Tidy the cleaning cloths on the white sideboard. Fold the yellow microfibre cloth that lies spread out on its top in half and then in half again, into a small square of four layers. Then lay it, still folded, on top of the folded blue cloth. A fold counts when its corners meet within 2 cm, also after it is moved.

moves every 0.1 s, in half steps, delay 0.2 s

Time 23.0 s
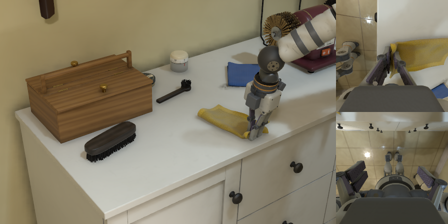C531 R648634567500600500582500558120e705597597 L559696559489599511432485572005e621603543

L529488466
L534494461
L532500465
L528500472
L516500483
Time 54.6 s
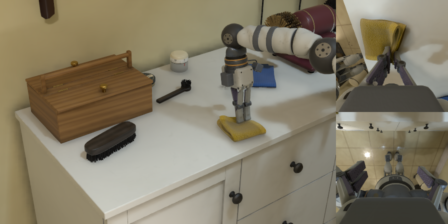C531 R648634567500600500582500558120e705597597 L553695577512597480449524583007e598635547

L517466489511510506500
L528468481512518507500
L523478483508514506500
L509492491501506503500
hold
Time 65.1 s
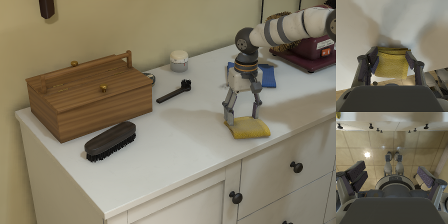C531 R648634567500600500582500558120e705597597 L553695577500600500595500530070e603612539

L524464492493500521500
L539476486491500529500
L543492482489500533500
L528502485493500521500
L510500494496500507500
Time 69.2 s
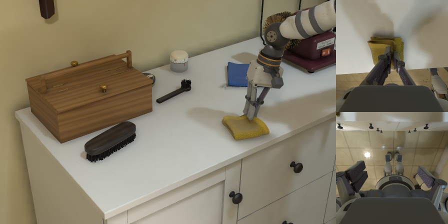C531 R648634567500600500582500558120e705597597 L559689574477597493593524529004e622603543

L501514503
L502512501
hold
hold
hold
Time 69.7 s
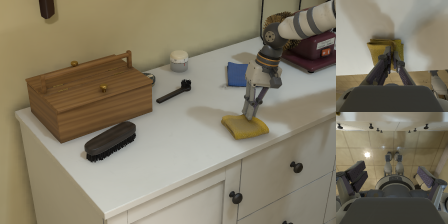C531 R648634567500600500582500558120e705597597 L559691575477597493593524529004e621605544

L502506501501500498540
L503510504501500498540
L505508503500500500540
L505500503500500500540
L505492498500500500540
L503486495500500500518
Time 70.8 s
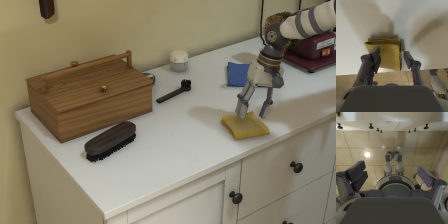C531 R648634567500600500582500558120e705597597 L560690575477597493593524529060e622604544

hold
L500500500500500500508
hold
hold
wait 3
L497502496501492498500
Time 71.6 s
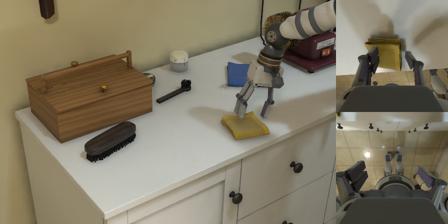C531 R648634567500600500582500558120e705597597 L560690575477597493593524529068e622604544

L493506492503478495500
L491514491503474495500
L492520494500484496500
L493522496
L496520498
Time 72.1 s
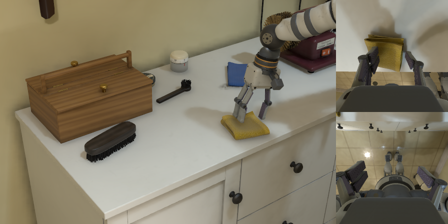C531 R648634567500600500582500558120e705597597 L559693573482598491588520542068e619606544

L498516499
L500512500
L501508498
hold
hold
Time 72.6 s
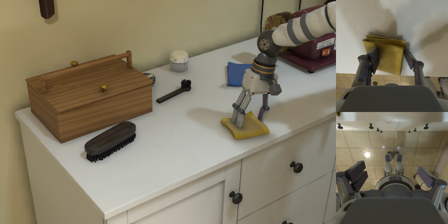C531 R648634567500600500582500558120e705597597 L558696573482598491588520542068e618608545

L500508500500500500490
L500508500500500500490
L498508499500500500490
L498506499
L498498499
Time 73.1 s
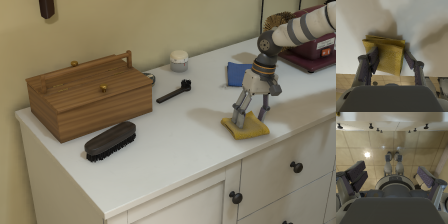C531 R648634567500600500582500558120e705597597 L558696573483598492588519543068e617607545

L495488497498500504490
L493472496497500505490
L491460495497500505490
L493470496498500504490
L496490498499500502460
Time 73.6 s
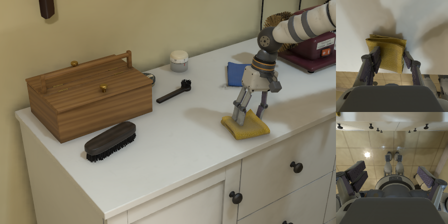C531 R648634567500600500582500558120e705597597 L557692573481598491588521542059e618606544

L500500500500500500460
L500500500500500500462
hold
L500500500
hold
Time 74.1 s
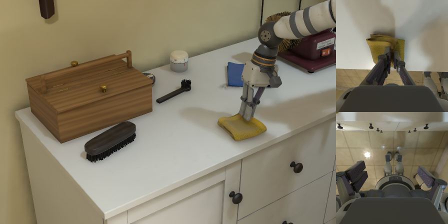C531 R648634567500600500582500558120e705597597 L557689572479597490588523542005e619605544

hold
L503504495500516500500
L506506489499534502500
L508508480499550502500
L510508472498560504500
L511506467499566502500
L510502464499566502500
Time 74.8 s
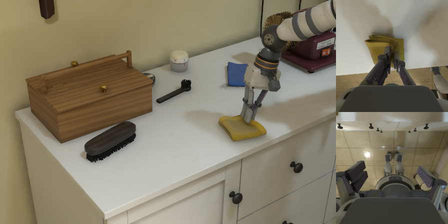C531 R648634567500600500582500558120e705597597 L558691569476597496596524517005e619599538

L505500464499562502500e486468450
L505502464499556502500e513482484
L503502463499554502500e533494511
L502500462501558503500e534500518
L498498461501564503500e518502509
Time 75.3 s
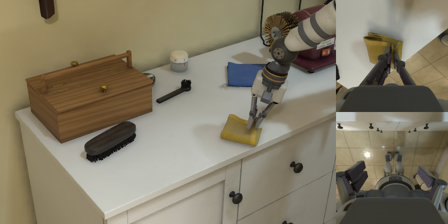C531 R648634567500600500582500558120e705597597 L560692560476597510590526465005e620592530

L496498457503566504500e501498498
L497500458501562503500e489498492
L497500467501550503500e485498490
L500502479500534500500e488500493
L500502491500516500500e493502496
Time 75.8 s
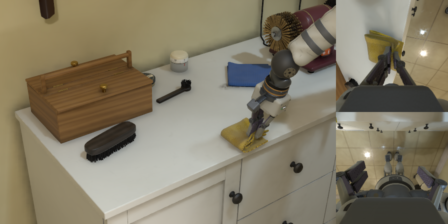C531 R648634567500600500582500558120e705597597 L560691550481596522562529427005e621592529

hold
hold
L499498502
L500498500498498499500
L505498496496490498500
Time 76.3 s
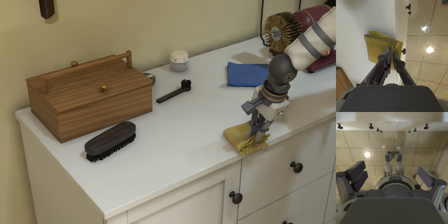C531 R648634567500600500582500558120e705597597 L560691548484596525551530419005e619592528

L510498494496484498500
L512498490495482497500
L509496491496486498500
hold
L501500498498498499500
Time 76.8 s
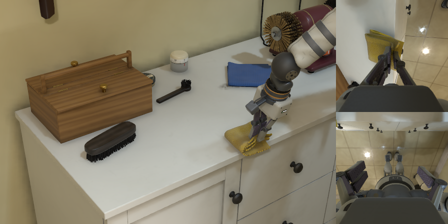C531 R648634567500600500582500558120e705597597 L561691546483596521559527424005e623593531

hold
hold
L500500500500500500540
L500500500500500500540
L500500500500500500540
L502500501500500500540
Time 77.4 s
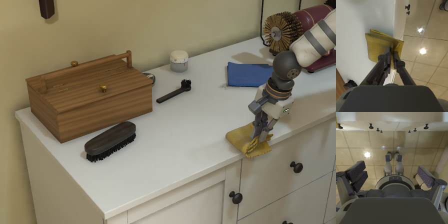C531 R648634567500600500582500558120e705597597 L562691546483597519562526425005e624593532

L500500500500500500540
L500500500500500500532
hold
hold
L500498500
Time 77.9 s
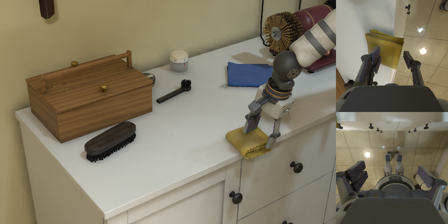C531 R648634567500600500582500558120e705597597 L562691546483597520562526425067e624593532

L503486499500494500500
L504472497503488499500e527500512
L503462499502486501500e535504519
L500464500502488501500e535506519
L500478500502492501500
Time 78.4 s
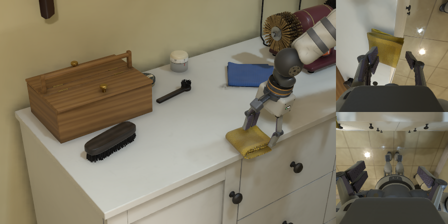C531 R648634567500600500582500558120e705597597 L562687545482596520566526429070e629593534

hold
hold
hold
hold
L500502496497500501500
L501506485493502501500
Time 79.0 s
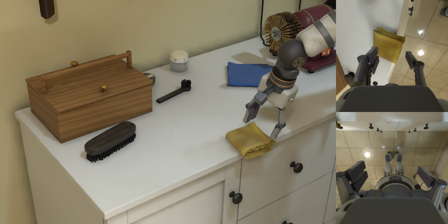C531 R648634567500600500582500558120e705597597 L562683545481596520569527433070e632593535

L500512470484504501500e497500501
L499516454477504501500e496500500
L499518443470506505500e497500501
L499520429463512505500e496502503
L496516421459516505500e496504503
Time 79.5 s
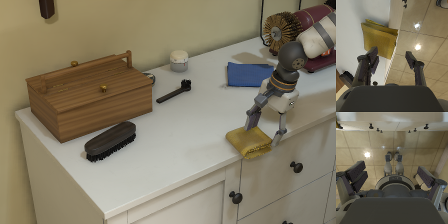C531 R648634567500600500582500558120e705597597 L562685538480598508567519428070e631593535

L490512416455520508500e495504504
L485506417453526512500e497504505
L479500424453532512500e497504505
L474500434453540512500e495508506
L469498447456548511500e495508506
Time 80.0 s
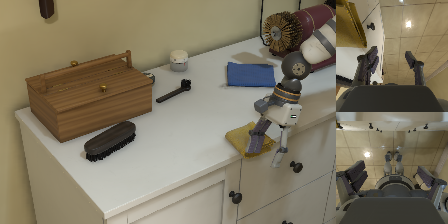C531 R648634567500600500582500558120e705597597 L560689517472593476551493414070e630593535

L470498466460554508500e496506507
L470502489469556507500e496506507
L464506513485554512500e495506506
L460508538512542520500
L465504563545522522500e497506505
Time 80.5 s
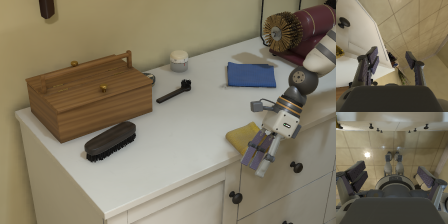C531 R648634567500600500582500558120e705597597 L551689509448578467508466406070e627595536

L473496572568504518500e497504505
L493494573579494505500e497504505
L509492568578490494500e497504505
L526492563572488484500e498504504
L537492558566488474500e497502501
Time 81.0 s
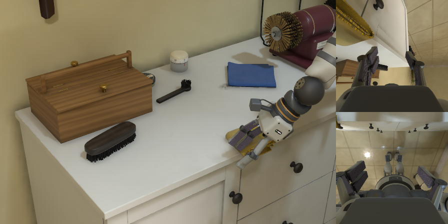C531 R648634567500600500582500558120e705597597 L546689526438577512505520402070e626596537

L544492550558488467500e496502500
L546494542551488463500e495502502
L546492533542490463500e496502500
L543492525534490466500e496502500
L537492520527492471500e496500500
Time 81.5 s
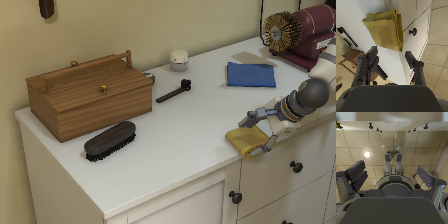C531 R648634567500600500582500558120e705597597 L556687537454578543525558422070e626597538

L527492514519494481500e496500500
L516496508511498488500e496500498
L507498504505500494500
hold
hold
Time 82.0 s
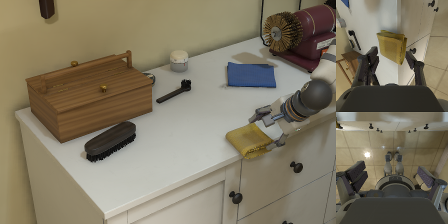C531 R648634567500600500582500558120e705597597 L564685541466577554540564435070e626597538

hold
L501520512504498502525
L500540521507498504500
L498556521509498505500
L494560515506498505500
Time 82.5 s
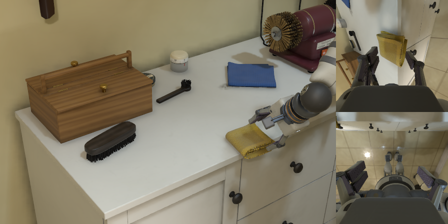C531 R648634567500600500582500558120e705597597 L564689543465575556540567437070e623599540

L492554516506500505500
L487540520506500505500
L483520527505500503500
L483502527
L491482518
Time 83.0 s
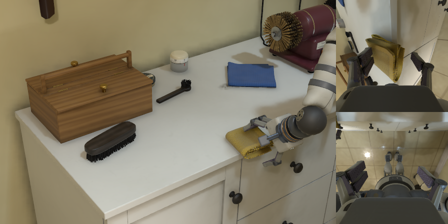C531 R648634567500600500582500558120e705597597 L561701549462570560537572441095e614609544

L496466507
L501458498
L501460498
L501476498
hold
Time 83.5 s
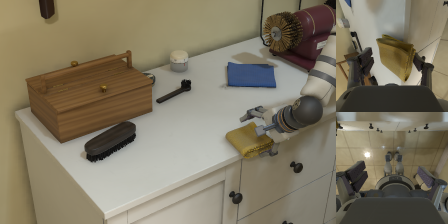C531 R648634567500600500582500558120e705597597 L560694551462570561537572441095e618605543

hold
hold
L500500500500500500460
L500500500500500500460
L500500500500500500460
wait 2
L500500500500500500460
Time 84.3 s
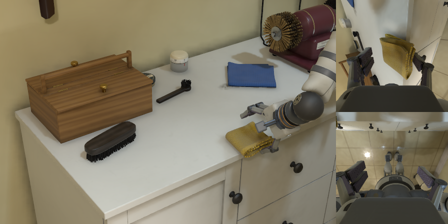C531 R648634567500600500582500558120e705597597 L560692551462570561537572441092e620603542

L500500500500500500460
L500500500500500500460
L500500500500500500460
L500500500500500500460
L500500500500500500465
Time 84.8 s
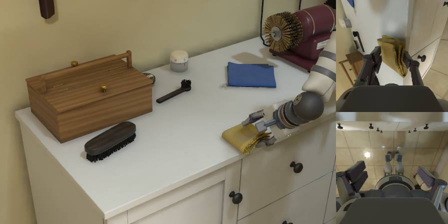C531 R648634567500600500582500558120e705597597 L560692551462570561537572441053e620603542

hold
hold
hold
L498488504
L494468508
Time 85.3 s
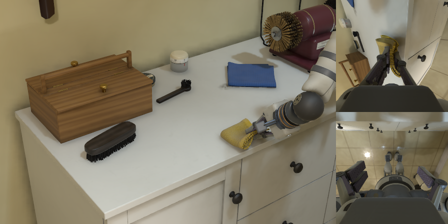C531 R648634567500600500582500558120e705597597 L560692551462570561537572441009e620603542

L494464508
hold
L499496502
hold
hold
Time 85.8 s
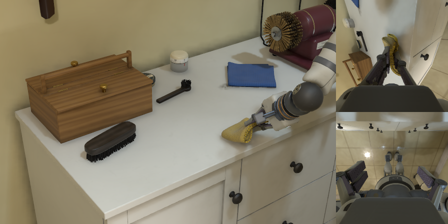C531 R648634567500600500582500558120e705597597 L559687552462570560538571441009e624599540

R527502514 L503472508502504501500
R555504529 L503446520501510503500
R580504545e573510545 L511432549498514504500
R586504547e580518546 L515434575498516504500
R574504544e572518535 L518446595501516503500
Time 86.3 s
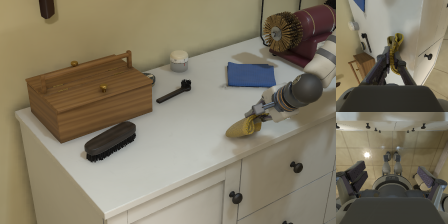C531 R655635571500600500582500558120e710597600 L559680555464569562534572440009e627597538

R557504533e553516523 L518460602503518504500e537504506
R532502517 L518472607503518506500e520502501
L519480610502518505500e506500501
L523486611502518505500e500504504
R500500500 L525492612503518506500e488504505
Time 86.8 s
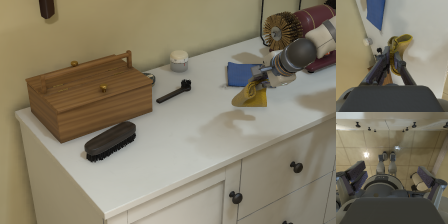C531 R670636580499600500582501558120e726602608 L563668581471569567522573435009e639596539

L523500611504518505500e470502500
L522500613504518505500e454502496
L520504612503518506500e446508499
L521504610505518507500e444518507
L520504612507518508500e453532520
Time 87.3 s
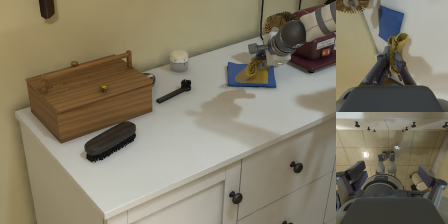C531 R670636580500600500582500558120e726601608 L569667610479567571510574433009e634597540

L520510612505518507500e459550535
L520514612505518507500e467562541
L517518606508516506500
L514518589508514506500
L509516564506510505500
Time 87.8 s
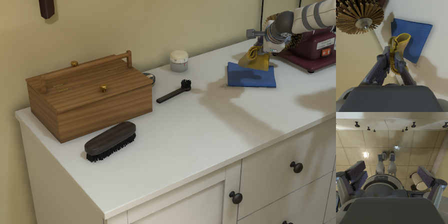C531 R670636580500600500582500558120e726601608 L574670639487564575495576435009e624607547

L506510535
hold
hold
hold
hold
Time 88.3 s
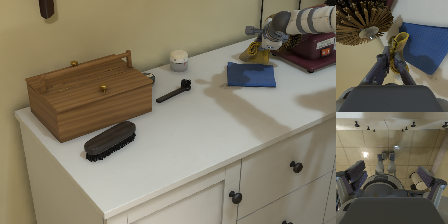C531 R670636580500600500582500558120e726601608 L576672651489562578490577438009e621619554

hold
L498502499
hold
hold
hold
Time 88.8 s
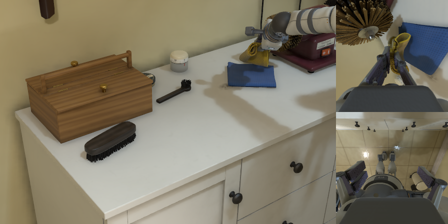C531 R670636580500600500582500558120e726601608 L576673651490562578490577437009e621619553

L495498518505502503500
L491500529510502503500
L490510511
L492518480502502501500
L496524457496502500500
L496530448492500498500
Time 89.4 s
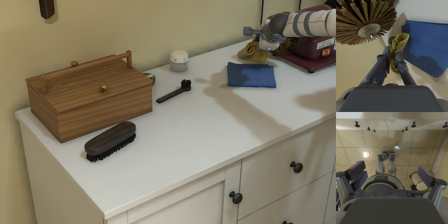C531 R669636580500600500582500558120e726601608 L574673654490559580488579440009e619622554

L496536448494500499500
L497540453
L499538463e474486480
L499534472e474494484
L499526481e485498490
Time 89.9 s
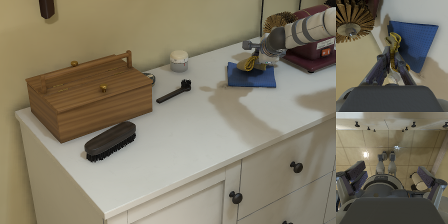C531 R670636580500600500582500558120e726601608 L573681642490561578489578438009e616615549

L499518488e488502496
L500510496e494502499
Le498500499
hold
hold
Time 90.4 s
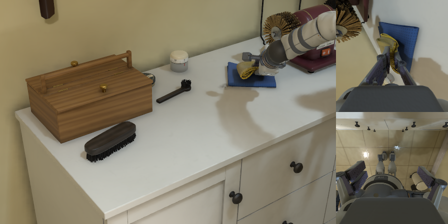C531 R670636579500600500582500558120e726601608 L573687637490562578489577438009e612614547

L500500500
hold
L502498505502500501500
L502498513504500502500
L502502517505500503500
L501508516506500501500
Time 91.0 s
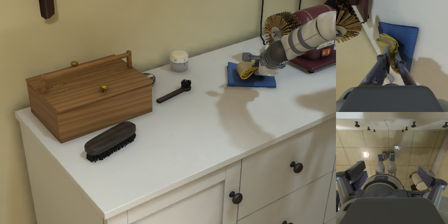C531 R670636580500600500582500558120e726601608 L573688638490561578489578438009e612614547

L499506511
hold
hold
hold
hold
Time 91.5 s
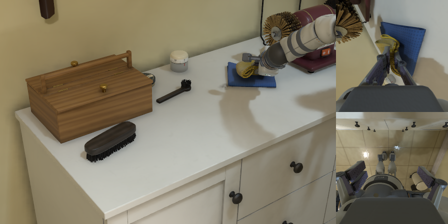C531 R670636580500600500582500558120e726601608 L573688641489559580489579440009e611617548

hold
L501498503
L503498504502500501500
hold
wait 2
L497502489500502500500
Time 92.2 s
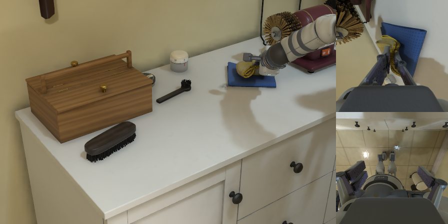C531 R670636580500600500582500558120e726601608 L574688641489558580489580441009e611617548

L494502481497502501500
L496500486
L498500495
L500502500500500500500
hold
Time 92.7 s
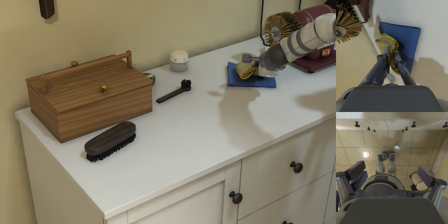C531 R670636579500600500582500558120e726601608 L573688638490559580488579440009e610615547

L500500500500500500533
hold
hold
hold
hold
hold
